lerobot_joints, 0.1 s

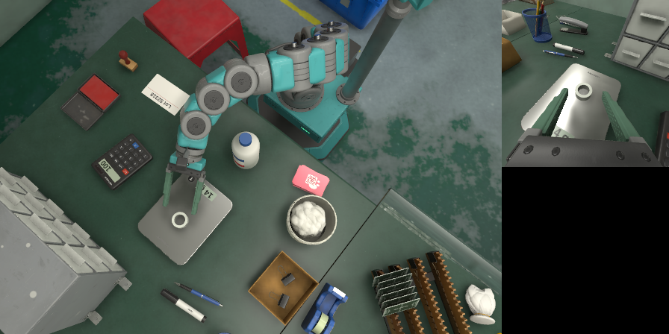R joints 38 -1 -22 22 93 23 110, 668 33 70, 74 33 -59, 41 -91 0, 66. Torso joints 188. Camera 662 265 1060, -19 -15 -97, -64 77 0
{"j1.pos": 37.8, "j2.pos": -1.0, "j3.pos": -21.7, "j4.pos": 22.4, "j5.pos": 92.8, "j6.pos": 23.1, "j7.pos": 110.4, "grip.pos": 82, "t1.pos": 188.5}

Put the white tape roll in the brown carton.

{"j1.pos": 36.2, "j2.pos": -0.3, "j3.pos": -22.0, "j4.pos": 22.4, "j5.pos": 93.5, "j6.pos": 22.3, "j7.pos": 110.1, "grip.pos": 82, "t1.pos": 188.4}
